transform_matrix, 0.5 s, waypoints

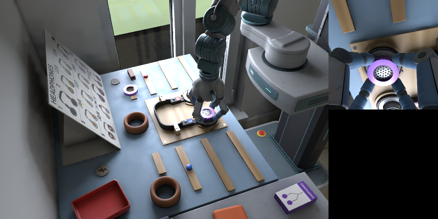R 387 62 37, 0 0 -100, 56 -83 0, 51, tips 0 -35 157, 35 0 157, 0 35 157, -35 0 157. Camera 716 716 768, -19 -69 -70, -95 31 -5
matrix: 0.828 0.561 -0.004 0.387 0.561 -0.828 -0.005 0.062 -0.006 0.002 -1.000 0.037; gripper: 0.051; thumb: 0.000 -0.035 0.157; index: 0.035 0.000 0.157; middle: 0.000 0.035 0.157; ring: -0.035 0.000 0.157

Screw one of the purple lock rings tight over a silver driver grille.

matrix: 0.910 -0.415 -0.004 0.386 -0.415 -0.910 0.000 0.062 -0.004 0.001 -1.000 0.038; gripper: 0.036; thumb: 0.000 -0.024 0.153; index: 0.018 0.000 0.150; middle: 0.000 0.016 0.150; ring: -0.018 0.000 0.150
